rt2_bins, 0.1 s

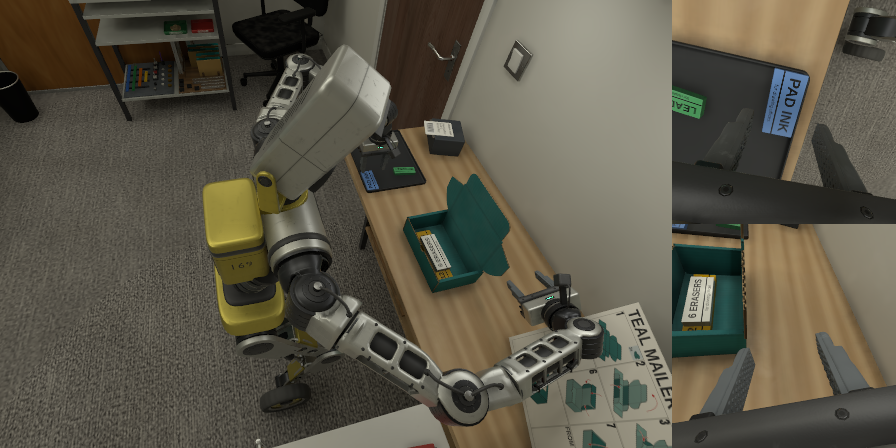R 584 -237 152, 21 82 -53, 94 -2 35, 60. L 373 273 82, 0 0 -100, -100 2 0, 57. Base. Camera -23 -491 919, 21 55 -81, 96 -27 7

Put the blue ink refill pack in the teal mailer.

0 128 128 128 128 128 128 117 128 128 118 128 128 128 123 128 128 128
